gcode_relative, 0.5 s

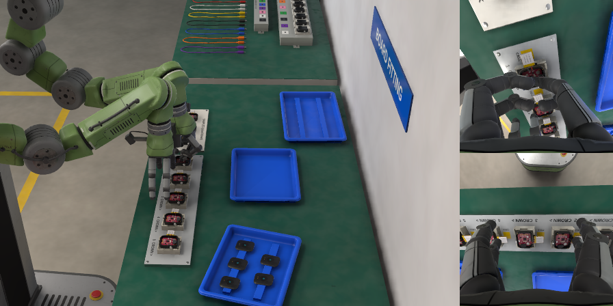R 440 -14 867, 1 -5 -100, -8 100 -5, 126, tips 18 -74 147, 18 74 147, -18 74 147, -18 -74 147. L 470 132 842, 9 -1 -100, 98 -18 9, 0, tips 0 -5 144, 18 -11 108, -18 -11 108, -18 12 108. Base. Camera 776 -1388 1883, -9 83 -55, 99 11 0

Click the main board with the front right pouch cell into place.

T1 G91 G1 X0.4 Y1.8 Z-0.5
T2 G91 G1 X4.5 Y4.5 Z25.6 A-1.1 B0.9 C-0.8 S1.5
T2 M100 (thumb) -0.3 4.9 1.8
